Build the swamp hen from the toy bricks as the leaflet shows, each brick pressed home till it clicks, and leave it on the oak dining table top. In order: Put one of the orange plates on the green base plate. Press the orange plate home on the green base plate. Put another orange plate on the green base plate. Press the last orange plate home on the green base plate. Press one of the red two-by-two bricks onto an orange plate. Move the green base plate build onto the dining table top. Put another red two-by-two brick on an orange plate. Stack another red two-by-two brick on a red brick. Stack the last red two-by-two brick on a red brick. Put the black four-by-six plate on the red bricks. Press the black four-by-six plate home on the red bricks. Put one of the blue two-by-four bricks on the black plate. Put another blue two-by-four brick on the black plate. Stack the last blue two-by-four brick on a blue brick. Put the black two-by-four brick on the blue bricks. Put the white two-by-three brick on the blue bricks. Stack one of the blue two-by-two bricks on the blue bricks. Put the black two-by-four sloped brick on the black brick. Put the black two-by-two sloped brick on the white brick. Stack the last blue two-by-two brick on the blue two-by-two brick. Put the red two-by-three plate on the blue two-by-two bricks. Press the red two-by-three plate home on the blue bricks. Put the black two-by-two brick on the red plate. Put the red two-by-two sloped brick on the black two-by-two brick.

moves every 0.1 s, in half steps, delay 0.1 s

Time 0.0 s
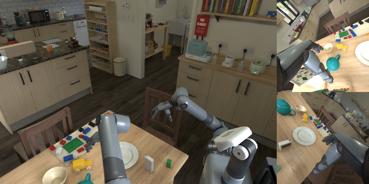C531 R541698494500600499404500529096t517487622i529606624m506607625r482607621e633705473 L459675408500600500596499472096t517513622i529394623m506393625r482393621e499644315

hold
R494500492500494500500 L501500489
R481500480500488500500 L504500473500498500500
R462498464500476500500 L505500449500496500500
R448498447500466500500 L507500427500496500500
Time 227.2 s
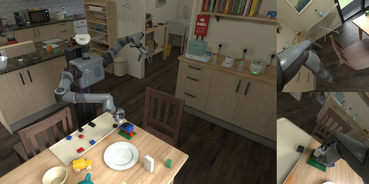C531 R465742542500600501564499577025t516526623i525568624m506568624r487542557e363681536 L516668669500600500409500541096t517513622i529394623m506393625r482393621e455650754

R523520512
R505516503
hold
hold
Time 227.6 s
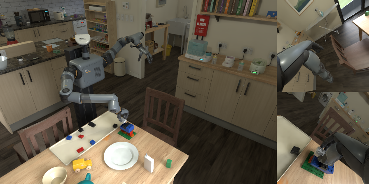C531 R470745544500600501561499579025t516526623i525568624m506568624r487542557e372682538 L516668669500600500409500541096t517513622i529394623m506393625r482393621e455650754

hold
R500502500
R500506497
R499516496
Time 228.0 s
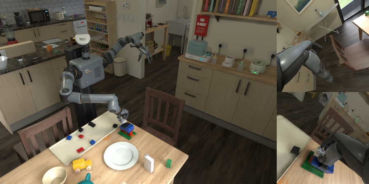C531 R470745544501600500561499579025t516526623i525568624m506568624r487542557e371683538 L516668669500600500409500541096t517513622i529394623m506393625r482393621e455650754

R499524498
R500524500
R502516499
R502510499
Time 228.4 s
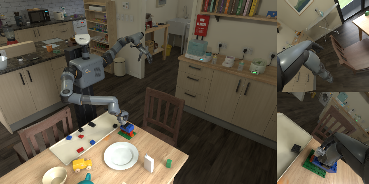C531 R470750543500600501561499579025t516526623i525568624m506568624r487542557e372685538 L516668669500600500409500541096t517513622i529394623m506393625r482393621e455650754

R502508499
R502508499
R500506500
R500504500
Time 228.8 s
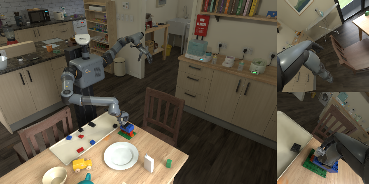C531 R470751543500600500561499579025t516526623i525568624m506568624r487542557e373686539 L516668669500600500409500541096t517513622i529394623m506393625r482393621e455650754

hold
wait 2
R500502500
R500502500500498500500
R501502502
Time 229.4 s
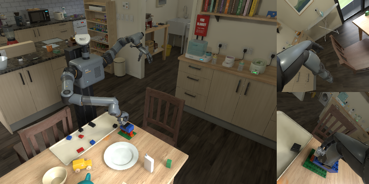C531 R470752543501600500561499579025t516526623i525568624m506568624r487542557e373686539 L516668669500600500409500541096t517513622i529394623m506393625r482393621e455650754

hold
Rt505536485m500483493r500501500
R498504501
R500510500
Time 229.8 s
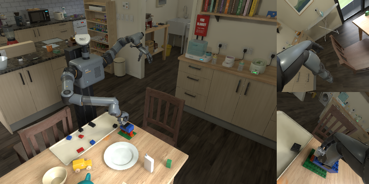C531 R470752543501600500561499580025t516526623i525568624m506568624r486543557e373686539 L516668669500600500409500541096t517513622i529394623m506393625r482393621e455650754

R500516500
R500522500
R500526500
R500528500
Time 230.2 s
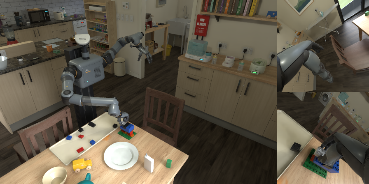C531 R470753543501600500561499579025t516526623i525568624m506568624r486543557e373687539 L515668669500600500409500541096t517513622i529394623m506393625r482393621e455650754

R500530500
hold
hold
R498514501t502519495i499490498m500491498
R498502501t500501500i500499500m500499500
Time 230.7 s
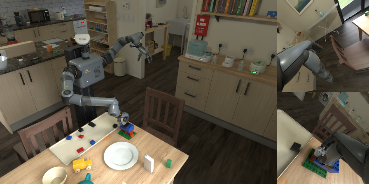C531 R470753543502600500561499579025t516526623i525567624m506568624r486543557e373687539 L515668670500600500409501541096t517513622i529394623m506393625r482393621e455650754

R500500500t500499500i500501500m500501500
Rt500499500i500501500m500501500
Rt500499500i500502500m500502500
R498498501t500498500i500503500m500503500
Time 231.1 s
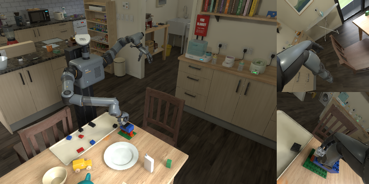C531 R470753544501600500561499580030t516523623i526569624m506570624r486543557e373687539 L516668669500600500409500541096t517513622i529394623m506393625r482393621e455650754

R500484500t501495500i501506500m500506500r500499504
R499464498t501496500i500504500m500504500r500499505e493478495
R488446492t501495500i500505500m500505500r500498506e485468492
R473438483t500497500i500502500m500502500r500498506
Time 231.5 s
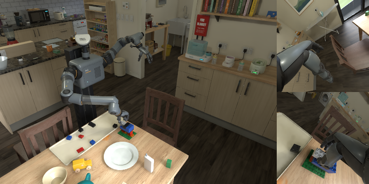C531 R470748543501600500560499580039t517519623i526574624m506575624r487542561e373685538 L516668669500600500409500541096t517513622i529394623m506393625r482393621e455650754

R449456467
R425484450r500499503
R415500441
R415506441501502502500r500500501e437486495
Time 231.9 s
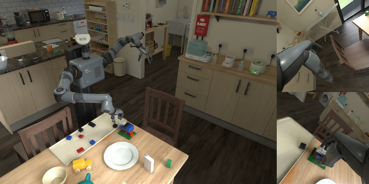C531 R457740535501600500561499579043t517517623i526576624m506576624r487540566e362680536 L516668669500600500409500541096t517513622i529394623m506393625r482393621e455649754

R416512442e439484499
R417518444
R420528447
R423538447
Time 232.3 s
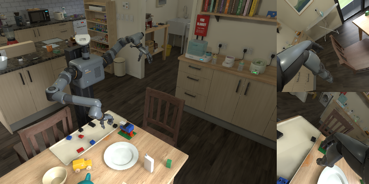C531 R439743523501600501561499579043t517517623i526576624m506576624r487540566e349678536 L516668669500600500409500541096t517513622i529394623m506393625r482393621e455650754

R425548448
R429552449
R436552457e483506504
R444546463498502501500
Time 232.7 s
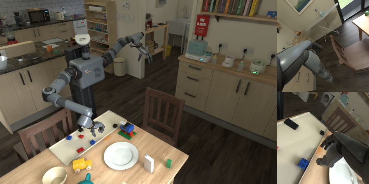C531 R423753512500600501561499579043t517517623i526576624m506576624r487540566e341680537 L516668669500600500409500541096t517513622i529394623m506393625r482393621e455650754

R461534472
R475522482
R488510492
hold
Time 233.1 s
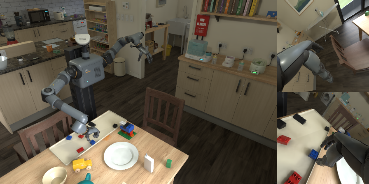C531 R415760507500600500562500578043t517517623i526576624m506576624r487540566e339681537 L516668669500600500409500541096t517513622i529394623m506393625r482393621e455649754

hold
hold
R490512510
R484526518500498500500
R487534516
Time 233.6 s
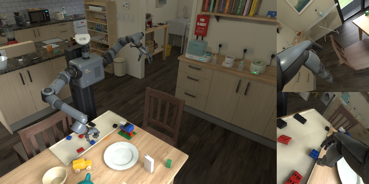C531 R413762508500600500562500579043t517517623i526576624m506576624r487540566e337682538 L516668669500600500409500541096t517513622i529394623m506393625r482393621e455649754

R495532507
R500528500
R502522499t500503500i500498500m500498500
R500516500t500505500i500496500m500496500
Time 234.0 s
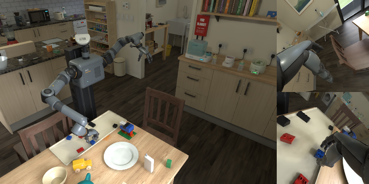C531 R412768509500600500561500579043t517517623i526576624m506576624r487540566e338684538 L516668669500600500409500541096t517513622i529394623m506393625r482393621e455649754

R498510501i500496500m500496500
Rt500504500i500496500m500496500
Rt500504500i500496500m500496500
Ri500496500m500496500
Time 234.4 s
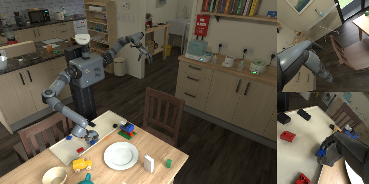C531 R412770509500600500561500579035t517521623i526572624m506572624r487540566e339685538 L516668669500600500409500541096t517513622i529394623m506393625r482393621e455649754

Rt500504500i500496500m500496500
Rt500499500i500496500m500496500
Rt501507498i500497499m500498499
R500496500t502522494i499491498m500492497r500500498
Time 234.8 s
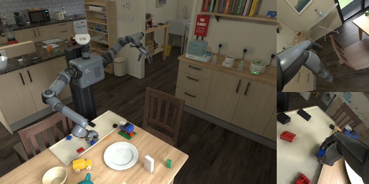C531 R412770509500600500561500579029t517522624i525568625m506568624r487540566e339685538 L516668669500600500409500541096t517513622i529394623m506393625r482393621e455649754

R500492500t504537486i499485495m500486494r500500497
R500482500t504538485i499482494m500483493
R500472500i498480493m500481492r500500497
R500464500r500500497
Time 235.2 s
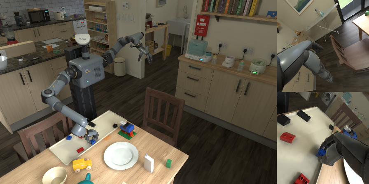C531 R412768509500600500561500579026t516526623i525568624m506568624r487540564e338684538 L516668669500600500409500541096t517513622i529394623m506393625r482393621e455649754

R500462500
R500476500r500500497
R500492500
hold
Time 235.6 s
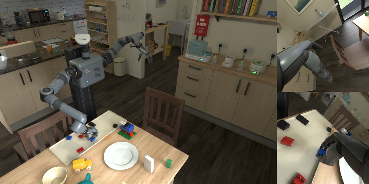C531 R412761509500600500561500579025t516526623i525568624m506568624r487540560e336681538 L516668669500600500409500541096t517513622i529394623m506393625r482393621e455649754

R500500500t506537484r500501498
R501498502
R512492505
R529484510r500501499e515492496
R550472516
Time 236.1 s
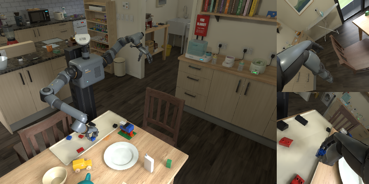C531 R414760510500600500561500579025t516526623i525568624m506568624r487541558e336681538 L516668669500600500409500541096t517513622i529394623m506393625r482393621e455649754

R568462522
R577456527r500501499
R584454529
R587454529
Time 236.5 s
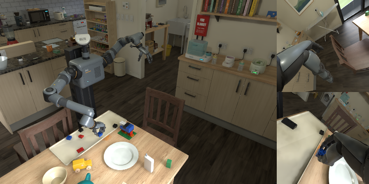C531 R429752515500600500561500579025t516526623i525568624m506568624r486542557e343680536 L516668669500600500409500541096t517513622i529394623m506393625r482393621e455649754

R590458530
R592464530e567498499
R592472530e572498502
R594480531e579504507
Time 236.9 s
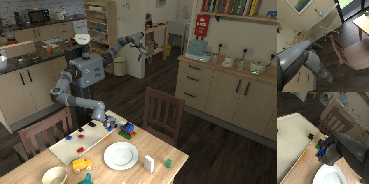C531 R449743521500600500561500579025t516526623i525568624m506568624r486543557e356681536 L516668669500600500409500541096t517513622i529394623m506393625r482393621e455649754

R595488533e581506513
R596494532e589504520
R596498532
R590500530
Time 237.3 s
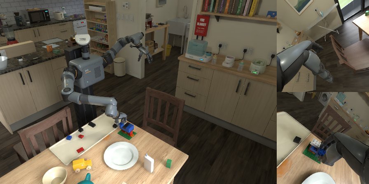C531 R470741528500600501561500579025t516526623i525568624m506568624r486543557e375681538 L516668669500600500409500541096t517513622i529394623m506393625r482393621e455650754

R576504526
R548514514
R522520508
R506516501
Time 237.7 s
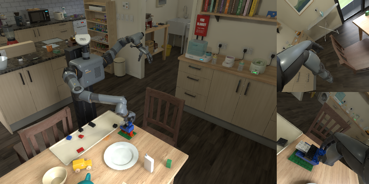C531 R484743533499600500561500579025t516526623i525568624m506568624r486543557e392683546 L516668669500600500409500541096t517513622i529394623m506393625r482393621e455650754

hold
hold
hold
R501504502500498500500
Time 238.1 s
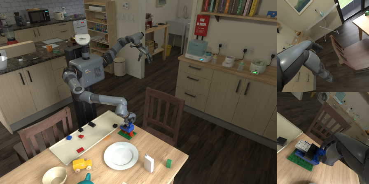C531 R484745532500600500561500579025t516526623i525568624m506568624r486543557e393684547 L516668669500600500409500541096t517513622i529394623m506393625r482393621e455650754

R501508502
R501510502500498500500
R500508500
R498504501
